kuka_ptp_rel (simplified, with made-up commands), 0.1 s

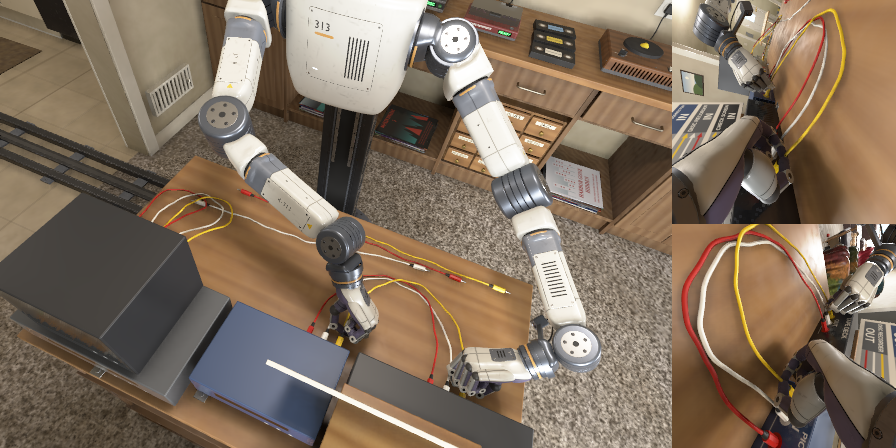R joints 71 -9 -91 57 52 -49 -22, 615 188 822, 51 -24 -83, 8 97 -23, 0, tips 18 39 106, 19 50 108, 7 45 62, -10 43 56, -22 41 51. L joints 47 44 -28 40 104 -80 -130, 641 436 823, 52 -16 -84, 8 99 -14, 0, tips 18 -39 106, 20 -50 107, 7 -45 62, -10 -43 56, -22 -42 51. Torso joints 680. Camera 916 187 1572, -60 -10 -79, -30 95 10

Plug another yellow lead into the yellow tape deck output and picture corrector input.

R: PTP_REL {A1 0.01, A2 0.11, A3 -0.02, A4 0.31, A5 -0.14, A6 -0.10, A7 0.22}
R: SET_thumb({thumb_x 0.2, thumb_y 1.0, thumb_z -0.7})
L: PTP_REL {A1 -0.23, A2 0.15, A3 0.08, A4 0.35, A5 0.08, A6 0.05, A7 0.12}
L: SET_index({index_x 0.0, index_y -1.1, index_z 1.2})
